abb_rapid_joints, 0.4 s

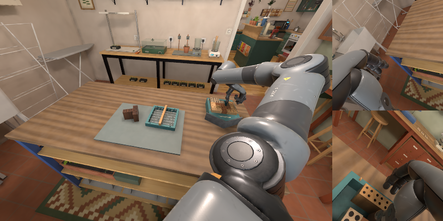R joints 67 111 -100 80 86 -84 125, 281 -766 112, -1 3 -100, -79 -62 -1, 44, tips 17 17 124, 26 77 125, 6 77 125, -13 41 64. L joints 44 70 -9 125 68 -101 48, 534 283 308, 0 0 -100, -100 0 0, 96, tips 17 13 122, 29 -106 123, 6 -107 125, -18 -107 121. Torso joints 633. Base. Head -42 40. Camera 112 -36 540, 56 -52 -64, -67 -74 1
T_ROB_R: MoveAbsJ [67.0,110.9,-100.4,80.0,85.7,-84.4,124.6], vmax, fine, tool0;
T_ROB_R: g_MoveTo 43.9;
T_ROB_R: Set_thumb [16.6,16.9,123.6];
T_ROB_R: Set_index [26.3,77.2,124.9];
T_ROB_R: Set_middle [5.6,77.3,124.9];
T_ROB_R: Set_ring [-13.2,41.0,63.5];
T_ROB_L: MoveAbsJ [44.1,69.9,-9.5,125.2,68.0,-101.3,47.5], vmax, fine, tool0;
T_ROB_L: g_MoveTo 96.0;
T_ROB_L: Set_thumb [16.9,12.6,122.0];
T_ROB_L: Set_index [29.1,-106.0,123.5];
T_ROB_L: Set_middle [5.6,-106.9,124.6];
T_ROB_L: Set_ring [-18.0,-107.0,121.0];
Set_torso [633.2];
Set_base [0.0,0.0,0.0];
Set_head [-42.2,40.4];

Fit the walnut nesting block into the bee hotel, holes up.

T_ROB_R: MoveAbsJ [69.5,111.7,-94.8,93.0,82.7,-92.0,134.0], vmax, fine, tool0;
T_ROB_R: g_MoveTo 94.9;
T_ROB_R: Set_thumb [16.6,-10.6,122.7];
T_ROB_R: Set_index [28.8,104.2,124.5];
T_ROB_R: Set_middle [5.6,105.0,125.0];
T_ROB_R: Set_ring [-13.3,40.3,66.6];
Set_head [-42.1,40.4];
